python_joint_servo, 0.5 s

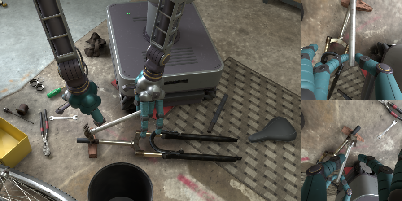R joints 49 90 10 71 122 -27 -24, 479 -418 245, -13 16 -98, -87 -50 3, 42, tips 0 -36 232, 37 161 210, 0 34 235, -37 164 206. L joints -27 118 -13 68 161 2 -119, 446 -190 193, 3 -16 -99, -98 -18 0, 14, tips 0 23 231, 37 -125 232, 0 -19 234, -37 -124 232. Torso joints 16. Camera 1372 -420 1402, -62 18 -76, 20 98 7
right.servo_j([0.859, 1.572, 0.171, 1.239, 2.129, -0.465, -0.414])
right.gripper.move(0.042)
right.move_thumb(0.000, -0.036, 0.232)
right.move_index(0.037, 0.161, 0.210)
right.move_middle(0.000, 0.034, 0.235)
right.move_ring(-0.037, 0.164, 0.206)
left.servo_j([-0.470, 2.055, -0.218, 1.191, 2.810, 0.042, -2.075])
left.gripper.move(0.014)
left.move_thumb(0.000, 0.023, 0.231)
left.move_index(0.037, -0.125, 0.232)
left.move_middle(0.000, -0.019, 0.234)
left.move_ring(-0.037, -0.124, 0.232)
torso.move(0.016)

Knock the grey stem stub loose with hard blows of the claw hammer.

right.servo_j([0.888, 1.592, 0.167, 1.268, 2.193, -0.361, -0.210])
right.gripper.move(0.041)
right.move_index(0.037, 0.165, 0.206)
right.move_middle(0.000, 0.034, 0.234)
right.move_ring(-0.037, 0.164, 0.207)
left.servo_j([-0.469, 2.054, -0.217, 1.192, 2.809, 0.042, -2.076])
left.gripper.move(0.001)
left.move_thumb(0.000, 0.006, 0.224)
left.move_middle(0.000, 0.008, 0.222)
